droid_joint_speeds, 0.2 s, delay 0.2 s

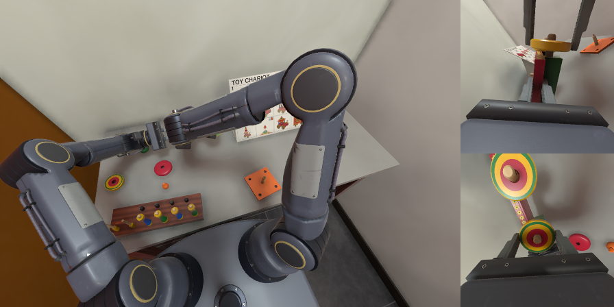R joints -28 34 14 106 -77 46 16, 507 13 176, 64 0 -77, -74 26 -62, 72. L joints 14 62 8 74 64 78 5, 572 37 125, 1 -100 0, -77 -1 -64, 17. Torso joints 487. Base. Camera 43 -20 670, 54 -17 -82, -29 -96 0

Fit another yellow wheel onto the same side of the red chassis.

[0.02, 0.05, -0.03, -0.03, -0.05, -0.04, 0.02, 0.45, 0.00, 0.00, 0.00, 0.00, 0.00, 0.00, 0.00, 1.00, 0.000, 0.000, 0.000, 0.00]
